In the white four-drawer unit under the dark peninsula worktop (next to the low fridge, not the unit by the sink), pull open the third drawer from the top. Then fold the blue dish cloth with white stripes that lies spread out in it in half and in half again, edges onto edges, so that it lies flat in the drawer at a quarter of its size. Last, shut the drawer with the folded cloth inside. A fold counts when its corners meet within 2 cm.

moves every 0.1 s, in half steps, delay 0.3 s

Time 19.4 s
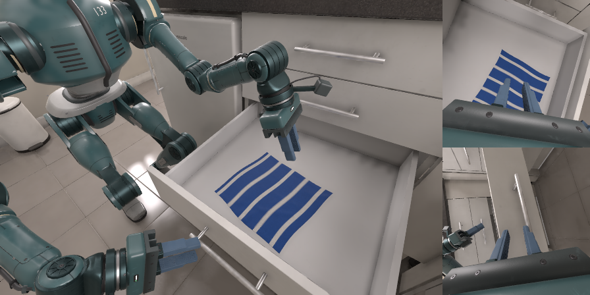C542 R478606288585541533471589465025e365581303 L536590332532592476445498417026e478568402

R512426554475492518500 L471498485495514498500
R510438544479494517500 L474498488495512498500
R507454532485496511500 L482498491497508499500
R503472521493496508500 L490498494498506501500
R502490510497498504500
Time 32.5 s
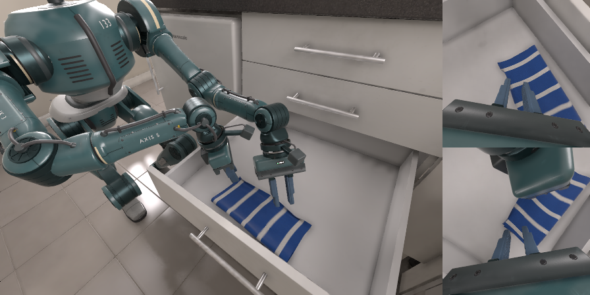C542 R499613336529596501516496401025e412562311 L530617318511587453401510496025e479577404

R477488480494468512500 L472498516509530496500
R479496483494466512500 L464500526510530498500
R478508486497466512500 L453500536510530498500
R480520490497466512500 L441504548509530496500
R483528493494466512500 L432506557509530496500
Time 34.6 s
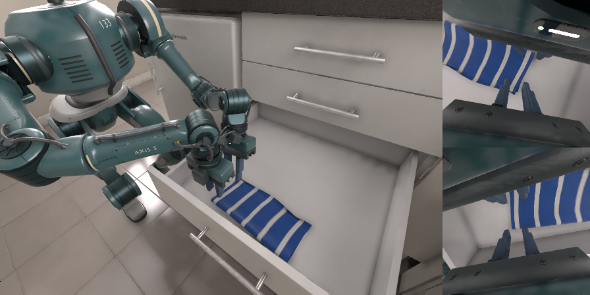C542 R486618328503600502579499438025e412560310 L500619341495596471419513558025e476594422

R498518505495500498500 L504532503507498501500
R499528503496500497500 L500524500
R501536502 L499516498
R502540499499500498500 L499512498
R504540500
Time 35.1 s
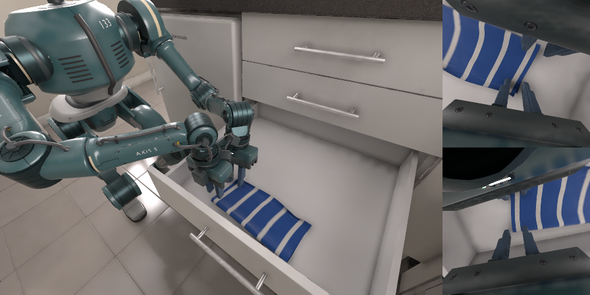C542 R486622329505600498579495439025e411563311 L502628342493597479418507557025e476594421

R502530499 L499510498
R502520499 L499508498
R502516499
R500512500
hold
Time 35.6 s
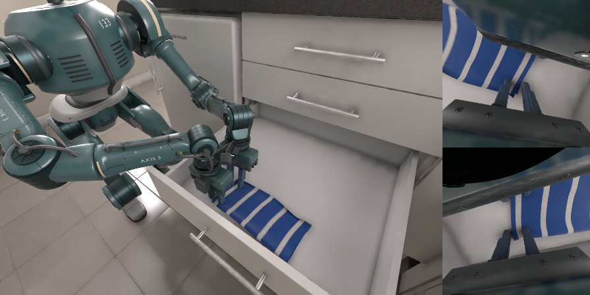C542 R486629329506600498579494439026e411565313 L502628342493598479418506557025e476594420

hold
R500510500499500498491 L497508499498500501491
R500510500499500498483 L497508499498500501484
hold
R501510497500500500492 L500508500501500502493
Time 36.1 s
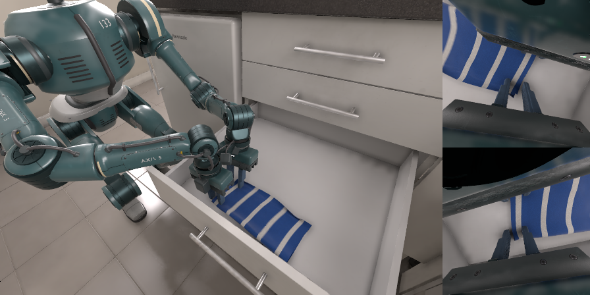C542 R486629329506600498579494439025e411565312 L501629342493597479418506557022e476594421

R499510498501500502495 L501508502503498501495
R501510497 L502508499
L502510499500500500500
R500510496500500500500 L502508499
R501500493 L504500498
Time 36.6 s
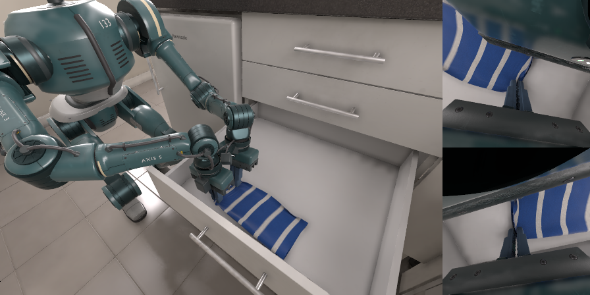C542 R487629329506600498579494439003e412565313 L502628342493597479418507556003e476593420

R503490492 L505490497
R504482494 L505482497
R503478496500500500490 L504478498
R501486497 L501484497
hold
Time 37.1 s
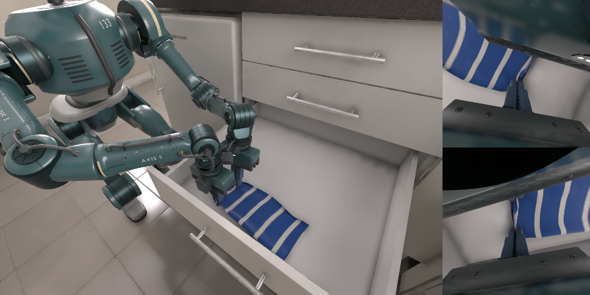C542 R488627328506600498579494439003e412564312 L503626341493597478418507557003e477592419

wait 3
R500500500
hold
hold
R493494503501498502500 L494496505
R484488508 L485490510497498499500
R470480512504496503500 L469480515492496497500
R459472517504494505500 L458472518488494497500
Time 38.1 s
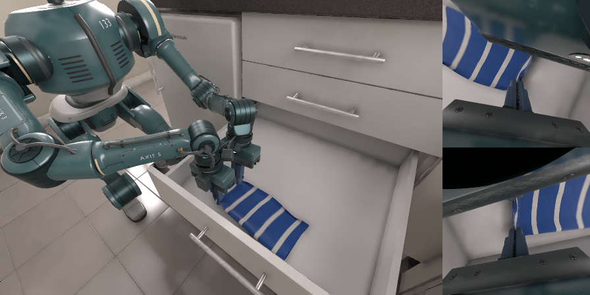C542 R488626328506600498579494439002e412563312 L503624341493597478418507557003e477592419

R454466520507492506500 L449468524486494498500
R448464520507492506500 L446464526485496496500
R445460520506494504500 L441460526483498493500
R443456520504494503500e468484469 L439458525480498492500
R449458518503496501500 L442458523480498490500
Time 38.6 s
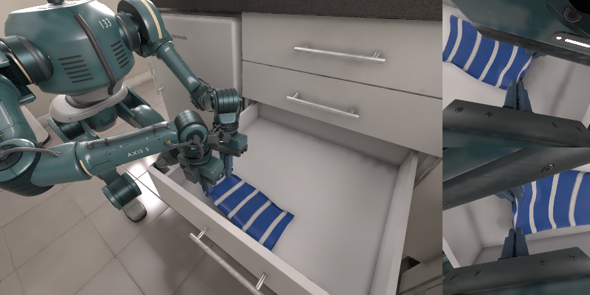C542 R478618332503600502582499443002e405562305 L492617346496595469416514552003e472600428

R457462512503496501500 L454460515482498491500
R483470497 L482468500489500496500
R513480481 L512480483
R539490466501500502500 L537492467504500505500
R554498459501500502500 L555500458509498509500
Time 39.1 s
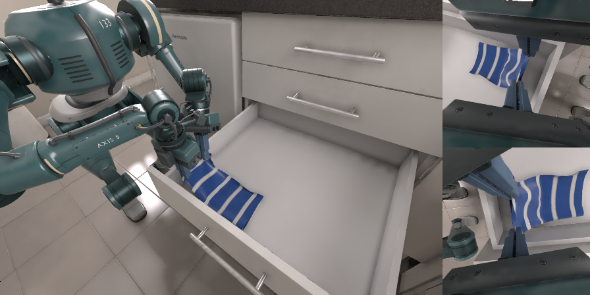C542 R465607336503600505585501447002e398559299 L478606351505588453417530547003e467605434

R559508456499500503500 L559508456512498512500e523464447
R557516457 L557516457518500514500e522458443
R551526463496500502500 L551526463521500517500
R543534469 L544532468522498518500
R531528476496500502500 L533528476518498516500
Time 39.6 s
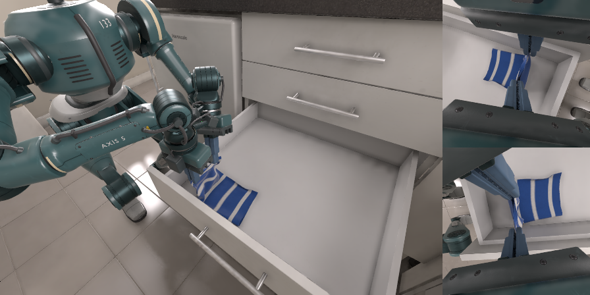C542 R477606326500600506585503447002e406556304 L490606341498591459415520548003e473596422

R519520484 L519518484511500510500
R510508493 L508508494
L504504498
R500500500
hold
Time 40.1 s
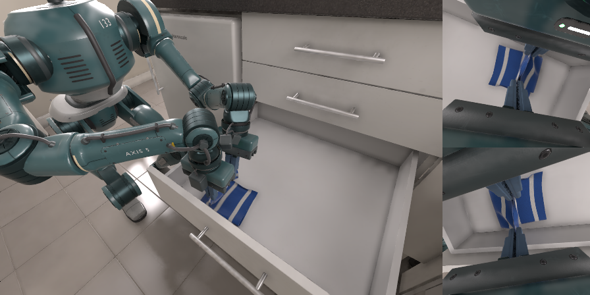C542 R486613320499600504585503447002e412557309 L499612335486596474413501549003e477587413

hold
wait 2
R505504497500498500500 L504504500503498501500
R513510494499498498500 L510510498506498504500
R523520489500496496500 L519520493507496506500
R534528484499494494500 L526528490510496506500
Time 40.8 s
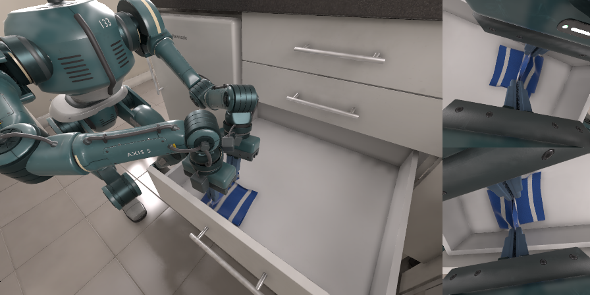C542 R486613320499600504585503447002e413557310 L499612335486596474413501549003e477587412

R542532482498494492500 L534534488512494507500
R544534481498494490500 L536534487513494509500
R542532482498494492500 L534534488511494510500
R538528482498494492500 L531530490511494508500
R529520486 L523522493509496505500
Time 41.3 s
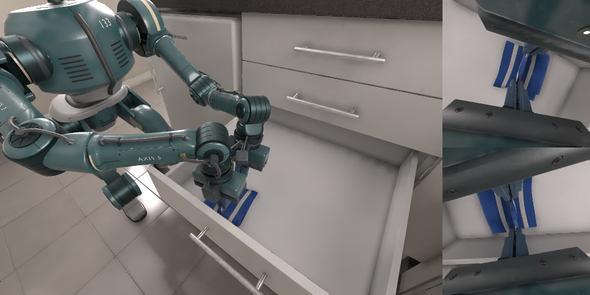C542 R494620316504600503587499451002e419558318 L506619332481597482411491545003e479578405

R517514490498498496500 L514514496505498502500
R509506496
L503504501
hold
hold
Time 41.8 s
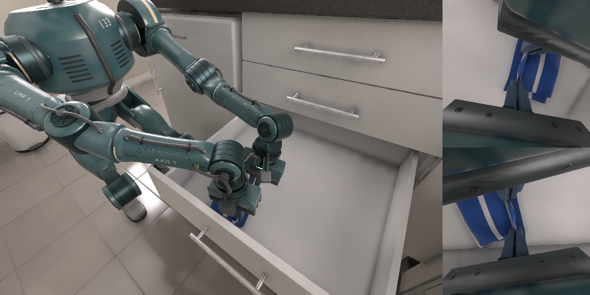C542 R502626312508600503589494454002e426557329 L511625330476596488411483542003e479564396

R499500498500500500523 L501502502502498499523
R500500496499500498500 L502502499
R503498496498500496500 L504500498499500498500
R507496497496500495500 L505496496496500495500
R512492492495500494500 L510496493493500490500
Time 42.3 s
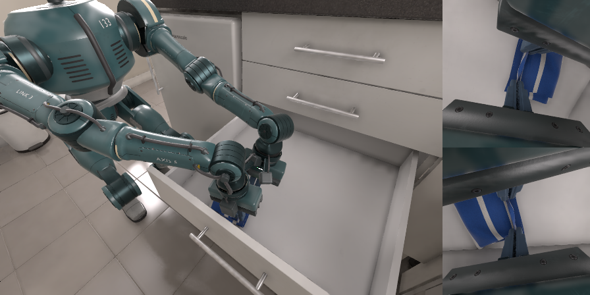C542 R502626312509600503588494454010e425557328 L512626331476597489410483540010e479563396

R515490490495500489500 L514496491492500488500
R517490490495500489500 L514498491491500486500
R517496490493500490500 L512502492494500487500
R514504493494500492500 L510510493496500491500
R510514493 L508514494495500494500
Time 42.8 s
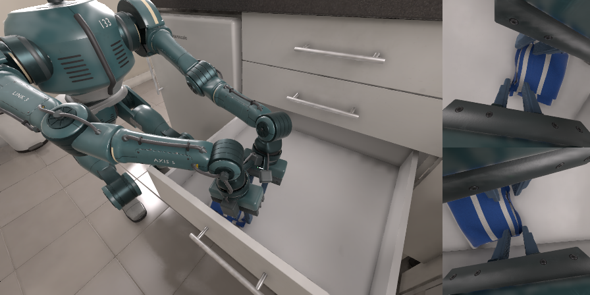C542 R504624310515599499588486454025e423558325 L514625329484597484409492541026e480570400

R506512495499500498500 L505512497
R502502499499500498500 L502502499499500498500
R495482503 L495480503
R490466507 L490466507
R489462505 L490462507
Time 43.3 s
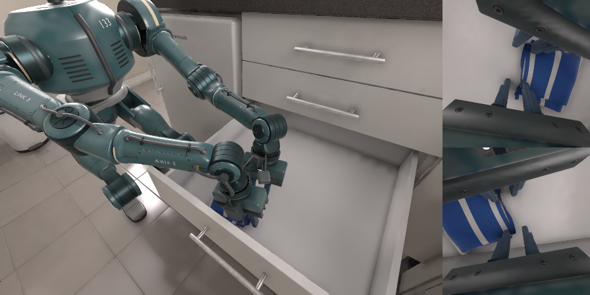C542 R507625308520598495587480455025e424558326 L516627328490597480409499541026e479572401

R491472504 L490472507
R495484503e495488485 L495486504
hold
hold
hold
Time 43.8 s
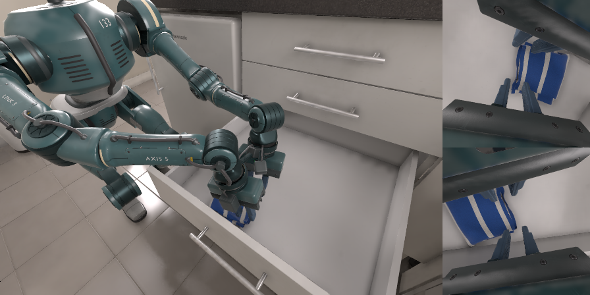C542 R505618310521598495587479455025e420556318 L514619329491597480409500541026e480575404

R491492504502504499475 L499496498
R476482509502508499500 L500494496
R455464513502514499500 L498492492
R440450518504520498500 L498490492
R429442523505524497500 L498488492
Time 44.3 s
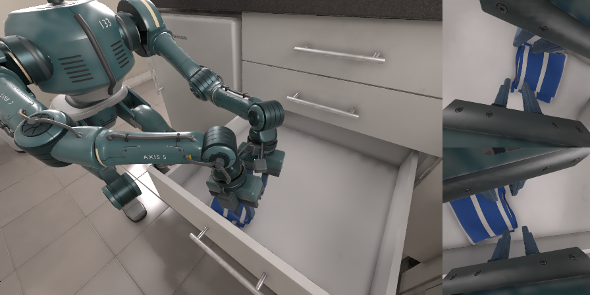C542 R504616310521598495586479453020e417556314 L514619329490597480409500541026e480574403

R422438526506526499500 L499486489
R418444523506526499500 L497480488
R416452520506528499500 L496472491
R409470513506530499500e435494460 L494458492
R403488506506532499500e426500462 L492444493
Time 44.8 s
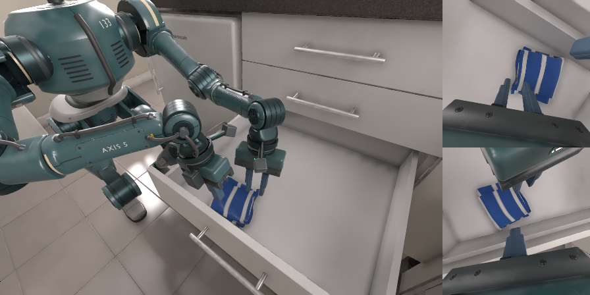C542 R486602316522597494574479436000e401554299 L514616326490598480409500541026e480571401

R396502501509534500500e417506464 L488434494
R398508500509534500500e413512471 L489432496
R402518504508534498500 L489436496
R413532513506532499500 L492450497
R432546524506528499500 L495468498
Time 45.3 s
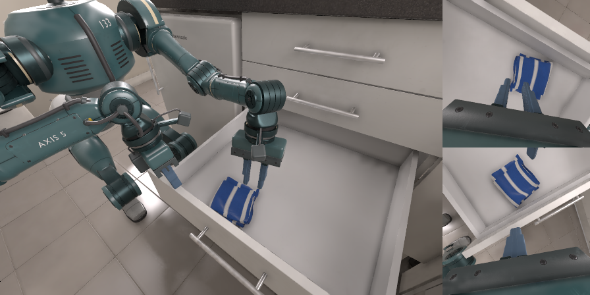C542 R460597319522597493552483416000e380554289 L512602324490597480409500541026e481566399

R448554531504522500500 L497484499
R466546527504516500500 L498494501
R481532520502510499500 L500498500
R492516511
hold
